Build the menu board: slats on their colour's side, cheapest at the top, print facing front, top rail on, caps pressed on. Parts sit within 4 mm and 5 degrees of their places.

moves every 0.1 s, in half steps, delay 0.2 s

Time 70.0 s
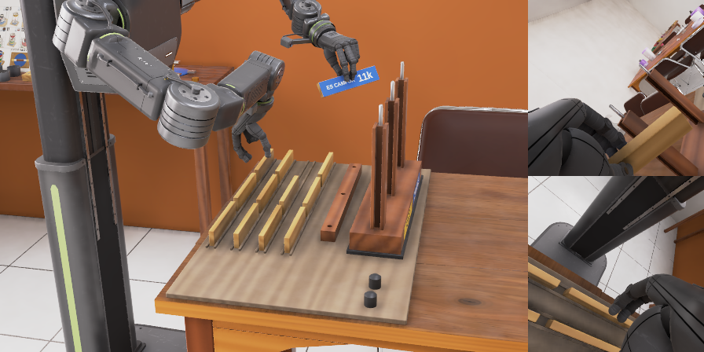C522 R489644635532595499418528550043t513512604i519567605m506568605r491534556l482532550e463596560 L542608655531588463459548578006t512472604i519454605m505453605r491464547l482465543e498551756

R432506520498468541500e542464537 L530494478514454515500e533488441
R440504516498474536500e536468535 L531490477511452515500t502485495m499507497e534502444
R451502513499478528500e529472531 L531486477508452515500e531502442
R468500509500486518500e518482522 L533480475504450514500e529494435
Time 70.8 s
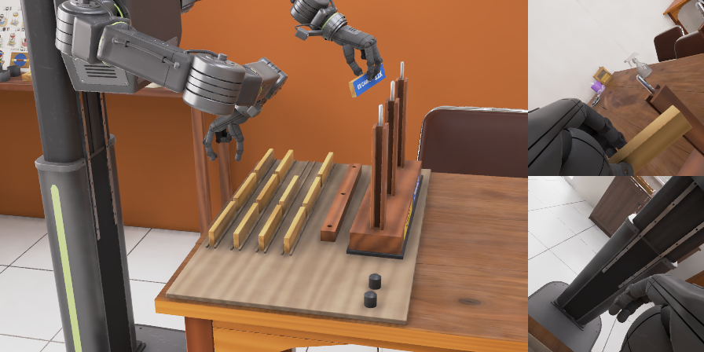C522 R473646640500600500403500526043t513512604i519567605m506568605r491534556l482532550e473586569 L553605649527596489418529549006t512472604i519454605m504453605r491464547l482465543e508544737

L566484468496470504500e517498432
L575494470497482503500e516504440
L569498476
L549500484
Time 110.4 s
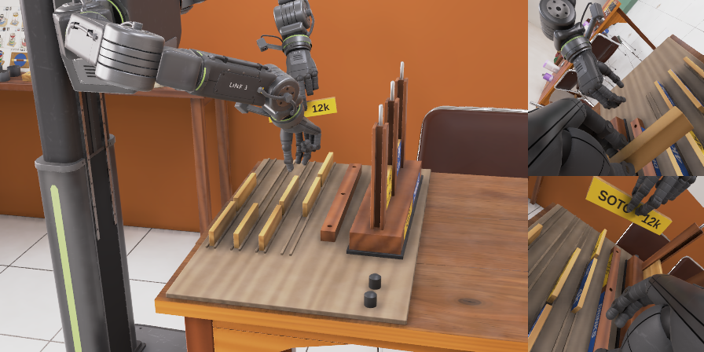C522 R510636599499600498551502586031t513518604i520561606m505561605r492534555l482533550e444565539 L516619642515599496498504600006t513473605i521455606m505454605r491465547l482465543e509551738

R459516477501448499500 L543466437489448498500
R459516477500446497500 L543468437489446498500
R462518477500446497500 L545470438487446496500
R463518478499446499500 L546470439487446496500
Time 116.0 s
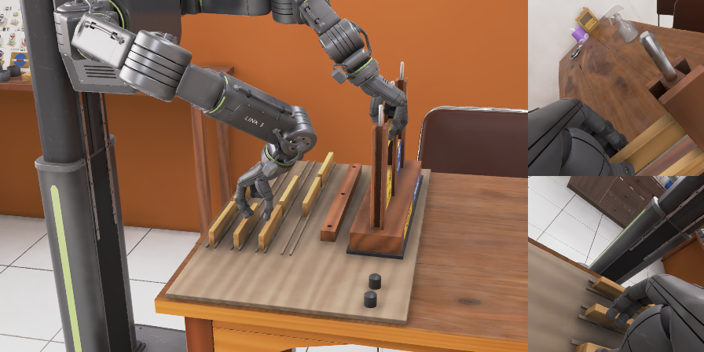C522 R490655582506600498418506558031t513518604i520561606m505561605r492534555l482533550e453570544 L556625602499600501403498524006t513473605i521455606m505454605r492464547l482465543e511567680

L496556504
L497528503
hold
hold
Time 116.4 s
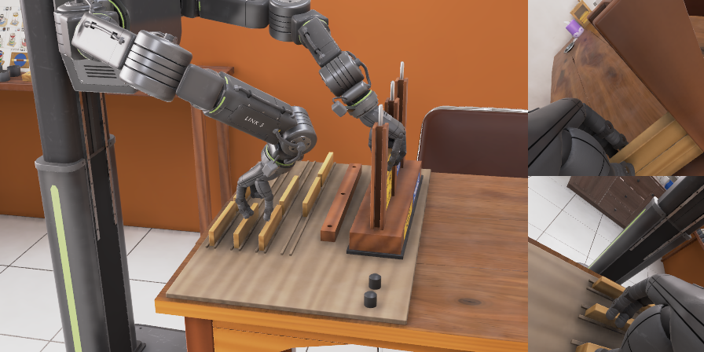C522 R490655582506600498418506558031t513518604i520561606m505561605r492534555l482533550e453570544 L556639602498600501403498524006t513473605i521455606m505454605r492464547l482465543e510577678

hold
L497498503t501487496i498507497m500506497
L499496501t500496499i499502499m500502499
Lt500501500i500499500m500499500
Lt500501500i500499500
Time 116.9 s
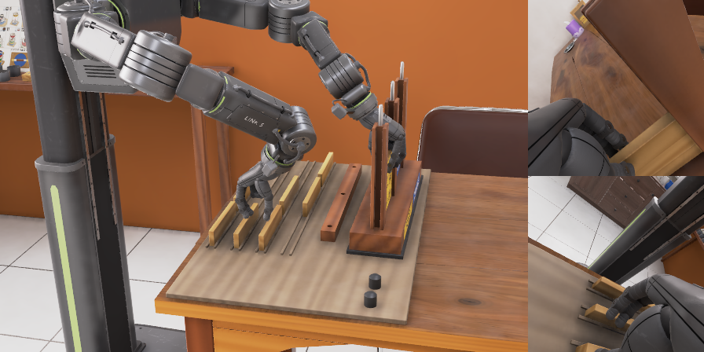C522 R490655582506600498418506558031t513518604i520561606m505561605r492534555l482533550e453570544 L556640602499600501403498524006t513473605i521455606m505454605r492464547l482465543e510577678

Lt500502500i500498500m500498500
L497492503t500502500i500498500m500498500
L495466506500502500500t500505500i499494500m500494500r500501501l500501501
L488442508500508500500t500509500i499487499m500489500
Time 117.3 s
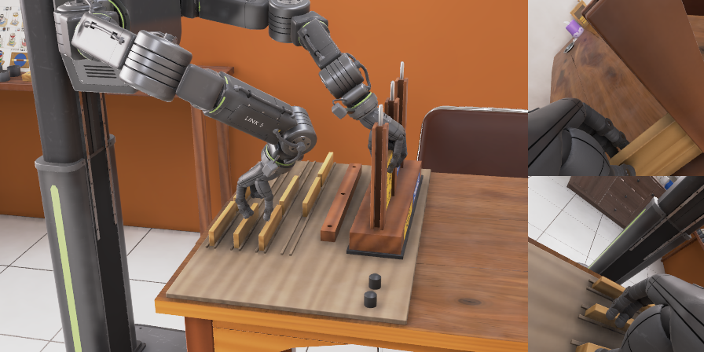C522 R490655582506600498418506558031t513518604i520561606m505561605r492534555l482533550e453570544 L556639602499600501403498524011t513475605i521452606m505452605r492464547l482465543e510577678

L470438516499520499500t500507500m500490500r500501505l500502504
R499498504500498500500 L452448524499534499500t500503500m500493500r500501504
R502504518500492500500 L441464533499544499500l501501505
R508508534500482500500 L436474539500550497500t500499500r500502503
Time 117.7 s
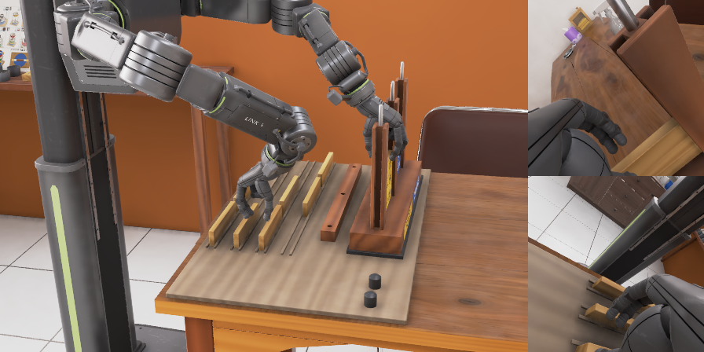C522 R490655582506600498418506558031t513518604i520561606m505561605r492534555l482533550e453570544 L554632603499600501404499529030t512483605i520441605m505441605r492465550l482467545e511574681

R514516553499472499500 L437480543499552499500r500501503l501500503
R518520564497466500500 L440484549499554499500r500500502
R520522571497462500500e567516560 L445488553500554500500l500500501e509486583
R520522571497462500500e568508566 L448490555500554500500r500499501e505486582
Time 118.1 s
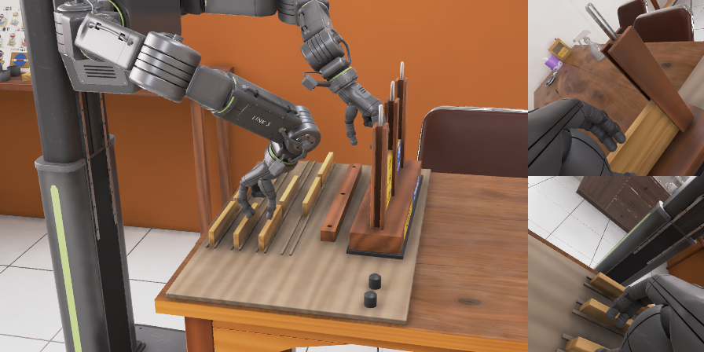C522 R492656587506600499413506549031t513518604i520561606m505561605r492534555l482533550e456572547 L544628608501600501415501553031t512482605i520439605m505439605r492467554l482467549e515570694

R515518561499466499500e560502562 L454494558501554499500e500486581
R513514549499474499500e547498553 L459496558501550499500r500500501
R506508529499484499500 L470498543500536500500
R502504515 L482498527500522500500
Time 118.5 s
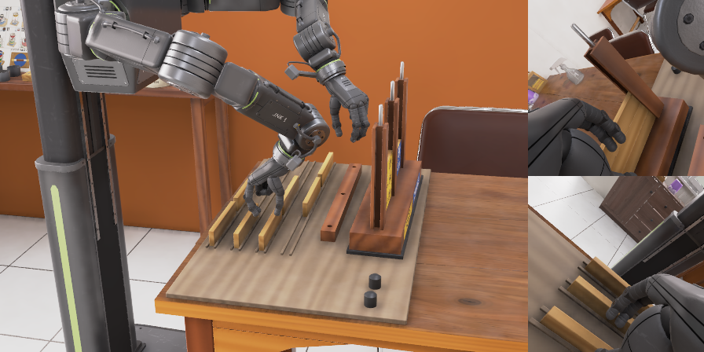C522 R495660597506600499405506531031t513518604i520561606m505561605r492534555l482533550e466573556 L537627616502600500434501575031t512482605i520439605m505439605r492466555l482467550e517568707

hold
hold
hold
hold
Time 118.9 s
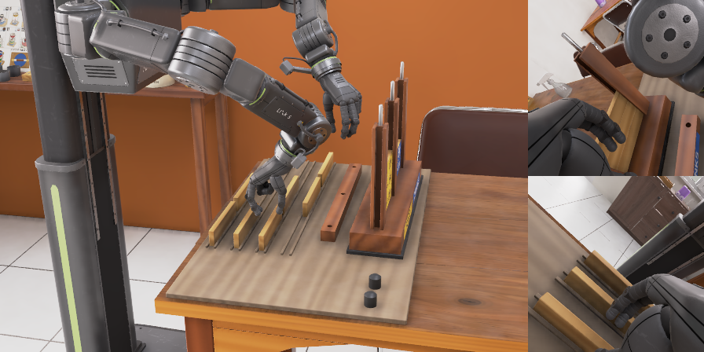C522 R496661600507600499404507526031t513518604i520561606m505561605r492534555l482533550e470573560 L534627621503600500444501583031t512482605i520439605m505439606r492466555l482467550e517567714

L499500501
hold
L499500499
R499500499 L499500499
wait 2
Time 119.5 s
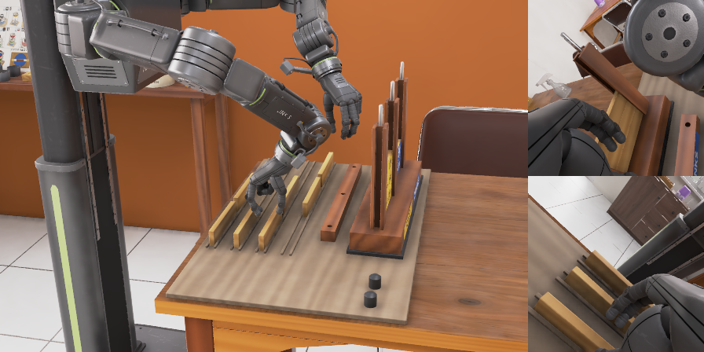C522 R496661600507600499404507526031t513518604i520561606m505561605r492534555l482533550e470573560 L534627621503600500444501583031t512482605i520439605m505439605r492466555l482467550e517567714

hold
R500516500500498500500t500503500i500496500m500498500 L498504511500512500500
R501534499t500505500i500494500m500496500 L496508523500524500500
R501542499499498499500t500505500i500494500m500496500 L496512537501536499500
R500538500t500505500i500494500m500496500 L496514547500544497500
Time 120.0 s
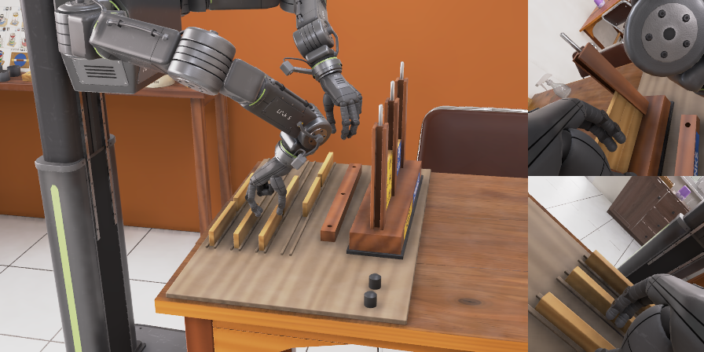C522 R496662600507600499404507526029t513518604i520560606m505560605r492534555l482533550e470573560 L534627621503600500445501584031t512482605i520439605m505439605r492466555l482467550e517568714

R499524501t500504500i500494500m500496500 L495514557500550497500
Rt500504500i500494500m500496500 L494514561500552497500
R497504500t500504500i500494499m500495500 L494514564500554497500
Rt500504500i500493499m500496500 L494514567501554499500
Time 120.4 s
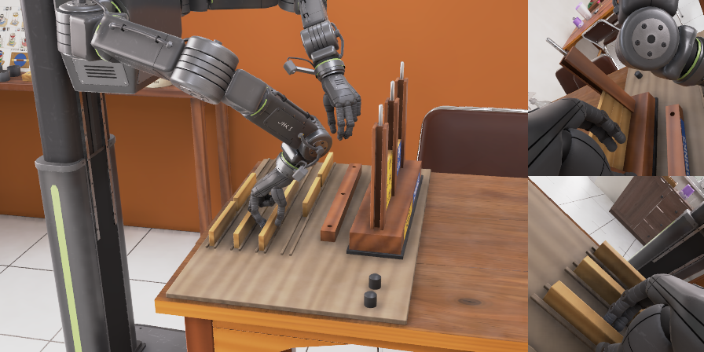C522 R496668599507600498404507525017t513524605i520552606m505555605r492534555l482533550e470577562 L534629627504600500465501594031t512482605i520439605m505439605r492466555l482467550e516568722

R496500499i500498500m500495500 L494514570501554499500
R496500502t499500500i499500500m500495500 L493514571501554499500
Rm500495500 L493514571501554496500
R497496500t500502499i499498499m500499500 L491516573501554496500e481524545
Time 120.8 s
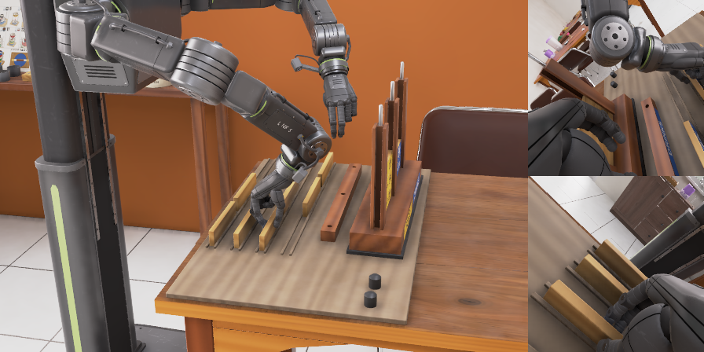C522 R496668599507600498404507525009t513527605i521548606m505550605r492534555l482533550e470578562 L533632637504600499493501600031t512482605i520439605m505439605r492466555l482467550e514569731

R497476500500506500500t501510498i499495499m500498499l500500499 L493516574503554497500e484522536
R499456501500514500500t502516495i499492497m499496497r500500497l500500498e494470486 L493518574503554497500e484518534
R499446504501526499500t502519493i499490496m499493496e486464477 L493518574503554497500e485516529
R499446504503538497500t502517494i498490496l500500498e478466470 L493518574503554497500
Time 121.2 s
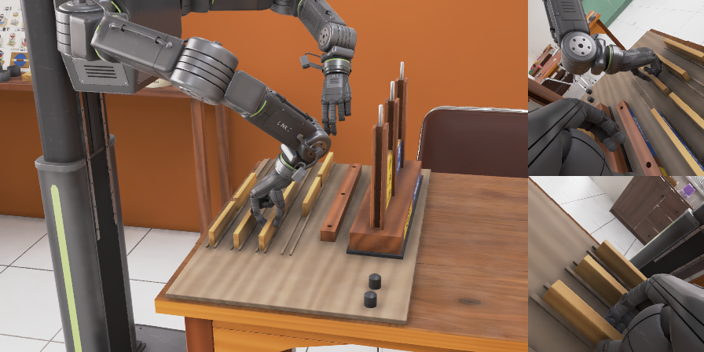C522 R496668600507600498404507526008t513527605i520547606m506548606r492534555l482533550e470577561 L532634649506600499522500598031t512482605i520439605m505439605r492466555l482467550e511573739

R502450507503546497500t502517494m500492496r500500498l500500498e473472468 L493520574503554497500
R503452508504550496500r500500498e473474468 L493520571503554497500
R508454512504552496500r500500498l501500498 L495522568504554496500
R508454515505552497500 L495524568505554497500
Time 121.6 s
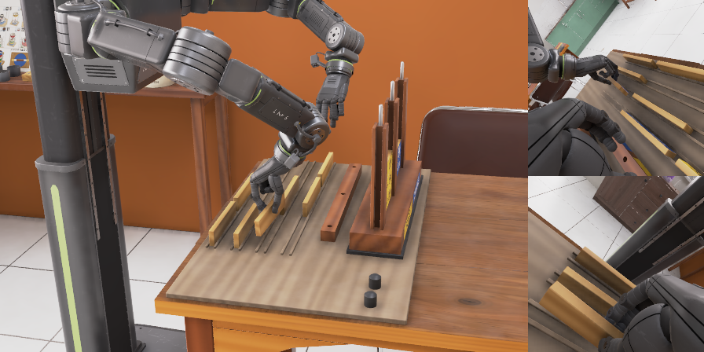C522 R496659600508600497410508542006t512528604i520547605m505548605r492534552l482533547e467572557 L532637661507600498549498587031t512482605i520439605m505439605r492466555l482467550e508575744

R510452519505552497500r500500498l500501498 L497524564505554497500
R514452520505552497500 L496526561505554497500
R515454522504552496500e481476483 L498528557504552496500e504506493
R518454524504552496500r500501498l500501498e484474485 L500532554504552496500e509494487
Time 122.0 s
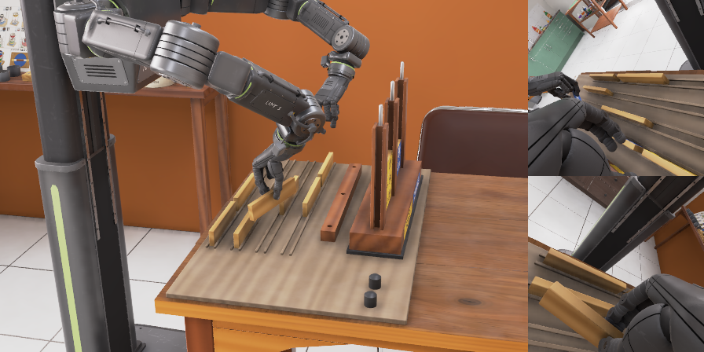C522 R498652602509600497425509566006t512528604i520547605m506548605r492534550l482534545e463568552 L531641671509600498572496569031t512482605i520439605m505439605r492466555l482467550e507577746

R519454527507552495500e485472490 L501534549504552496500e514482478
R522454530507550495500 L503534545505554497500e518476471
R523454528507550495500 L504536541505554497500e521472465
R526454531507550495500r500501499 L505536537507552495500e523476459
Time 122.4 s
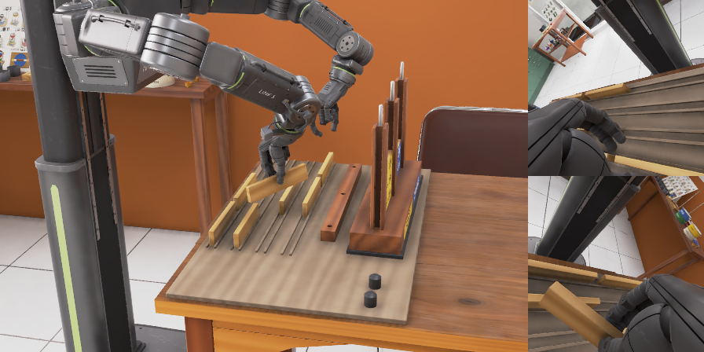C522 R501645606511599496447509584006t512528604i520547605m506548605r492535548l482535543e460564550 L531646680510599497589493546031t512482605i520439605m505439605r492466555l482467550e507577745

R527454532507552495500 L504534528504544496500e519478463
R529452534507552495500 L504528520504536496500e518480462
R530454535505552494500
R529454537507550495500 L500508506
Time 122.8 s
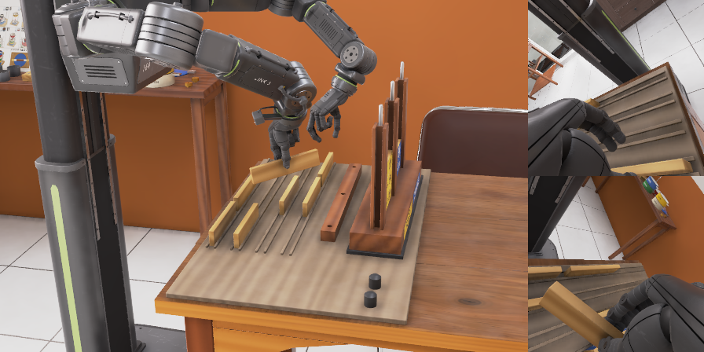C522 R505638611512599496472507596006t512528604i520547605m506548605r492535547l482535543e458559549 L532652686511599496598490519031t512482605i520439605m505439605r492466555l482467550e510573740

R533456538507550495500
R535456536508552494500
R536458538508552494500e512450529
R536458538508552494500e513452533
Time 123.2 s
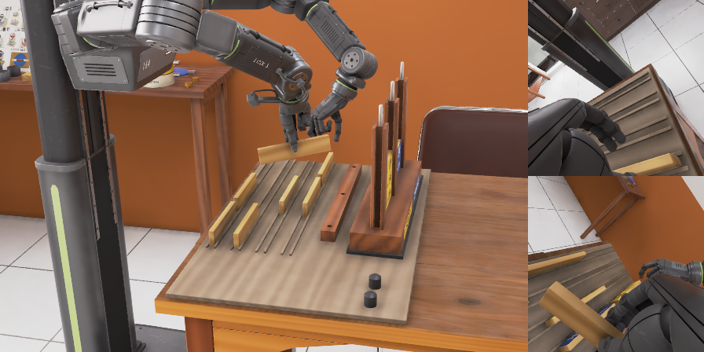C522 R510631617513599496500504600006t512528604i520547605m506548605r492536547l482535543e459552550 L533655687511599496599489509031t512482605i520439605m505439605r492466555l482467550e511571737

R539458537508550494500e516452539
R540458539508550494500e522432557
R542460540508550494500e528402592
R536464543508548497500e527384623
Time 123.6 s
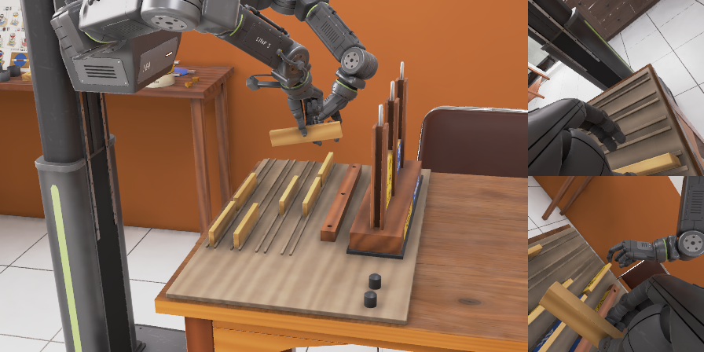C522 R517625622515599495528500596006t512528604i520547605m506548605r492536547l482535543e461544555 L533655687512599497599489509031t512482605i520439605m505439605r492466555l482467550e511571737

R526472540507540498500t503517494r499501500e519462551
R526472525505536497500e508534485
R528474514505534494500e504570450
R533474505505534491500e506562463
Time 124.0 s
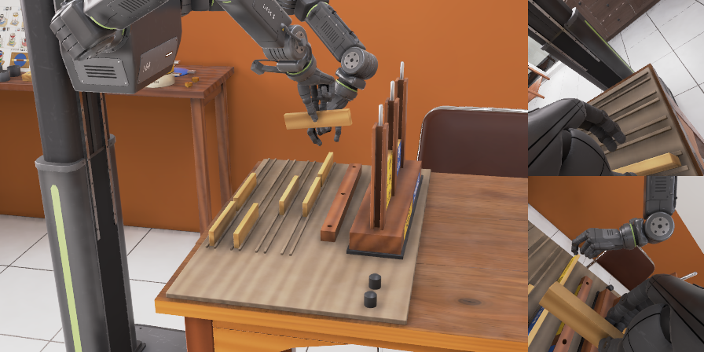C522 R523619629516599495551496586006t513528604i520547605m506547605r492536547l482535543e465530569 L533655688512599497599489509031t512482605i520439605m505439605r492466555l482467550e511571737

R536474513507538493500e513546485
R541470526507542493500e522534506 L499500501500502500500
R546468530508548494500e527528518 L497500503
R547468531509550492500e530520529
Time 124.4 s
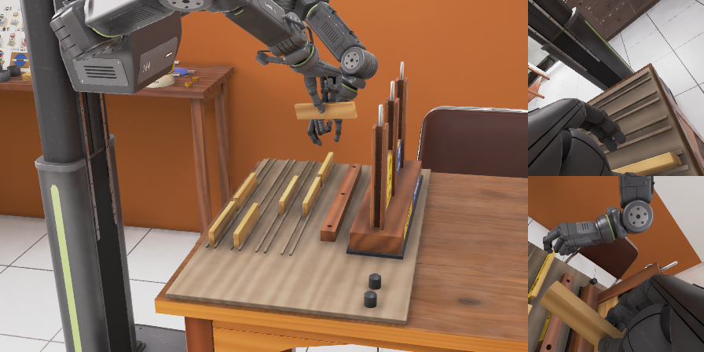C522 R528616631517598495566493575006t513528604i520547605m506547605r491536547l482535543e466539563 L533655687512599497599489509031t512482605i520439605m505439605r492466555l482467550e511571737

R548470530509552492500
R550470525509552492500
R550472525509552492500
R550474525509550492500
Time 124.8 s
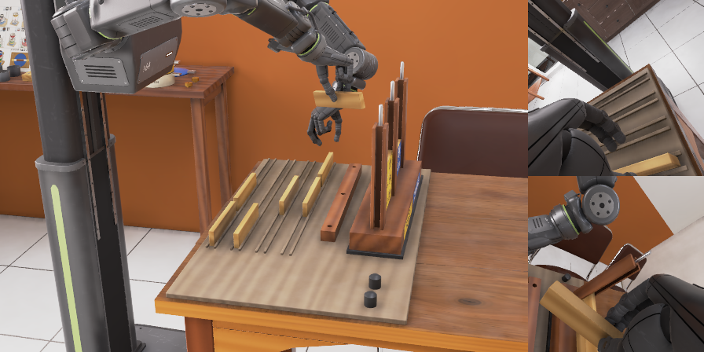C522 R536611636518598494583488555006t513528604i520547605m506547605r491536547l482535543e470542567 L533655688511599496599489509031t512482605i520439605m505439606r492466555l482467550e511571737

R549476523509550492500
R549478520511550491500
R550480516512550492500e529506561
R550480513512550492500
